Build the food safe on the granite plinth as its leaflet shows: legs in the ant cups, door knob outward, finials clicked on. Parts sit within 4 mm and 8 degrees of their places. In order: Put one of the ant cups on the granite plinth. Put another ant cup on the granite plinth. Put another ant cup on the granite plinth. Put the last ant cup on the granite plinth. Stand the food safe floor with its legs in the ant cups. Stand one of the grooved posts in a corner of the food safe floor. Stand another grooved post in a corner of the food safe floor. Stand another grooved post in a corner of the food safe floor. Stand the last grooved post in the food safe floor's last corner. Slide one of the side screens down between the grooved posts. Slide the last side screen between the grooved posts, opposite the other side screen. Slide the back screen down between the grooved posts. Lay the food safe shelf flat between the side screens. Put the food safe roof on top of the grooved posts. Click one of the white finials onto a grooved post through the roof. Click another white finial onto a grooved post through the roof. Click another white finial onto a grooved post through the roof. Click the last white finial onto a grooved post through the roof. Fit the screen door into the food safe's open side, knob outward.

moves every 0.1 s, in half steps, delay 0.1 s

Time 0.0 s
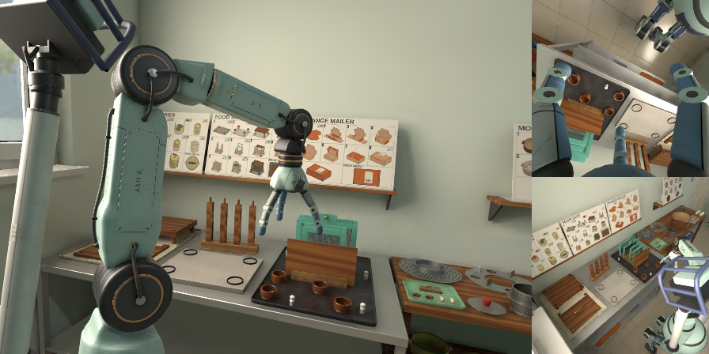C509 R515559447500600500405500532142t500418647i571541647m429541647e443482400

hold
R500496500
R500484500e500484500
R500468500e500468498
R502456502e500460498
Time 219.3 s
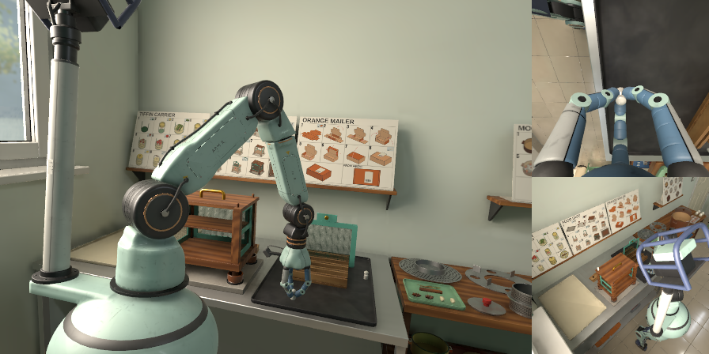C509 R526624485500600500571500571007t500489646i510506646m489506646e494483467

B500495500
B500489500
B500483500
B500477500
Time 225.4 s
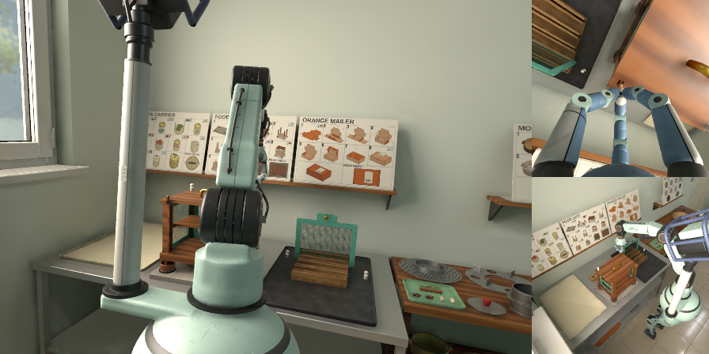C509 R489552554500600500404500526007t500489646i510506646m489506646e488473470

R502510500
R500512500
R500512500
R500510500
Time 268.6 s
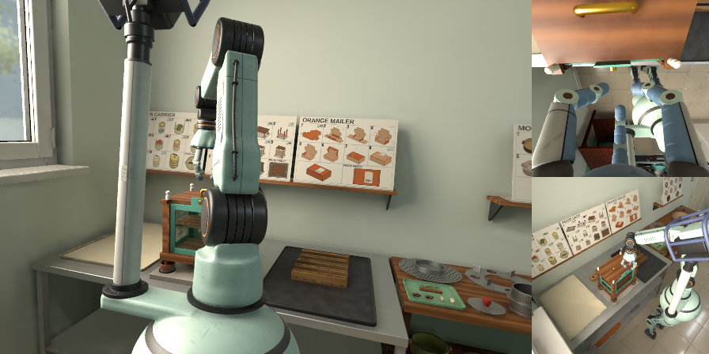C509 R449537510498600497568499427039t500473647i524514647m476514647e482456433

R495486486
hold
R500500500
hold
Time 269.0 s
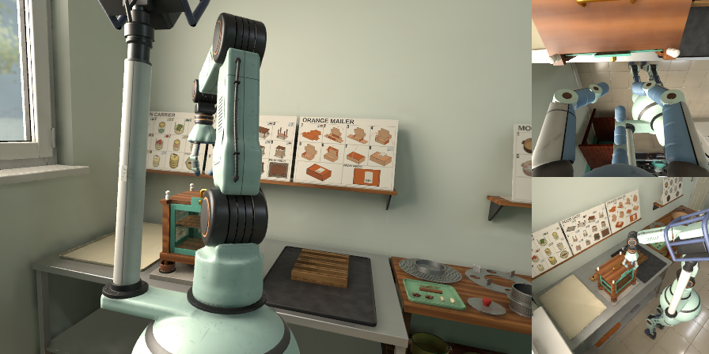C509 R448535508498600497568499427040t500472647i524514647m476514647e482455432

hold
hold
hold
hold
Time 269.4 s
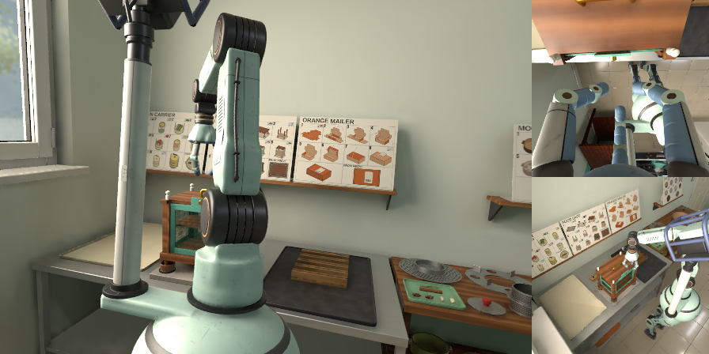C509 R448535508498600497568499427040t500472647i524514647m476514647e482455432

hold
hold
hold
hold
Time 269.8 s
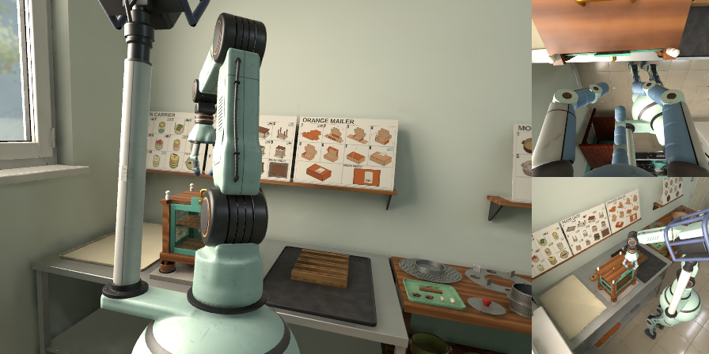C509 R449535508498600497568499427040t500472647i524514647m476514647e482455432

done
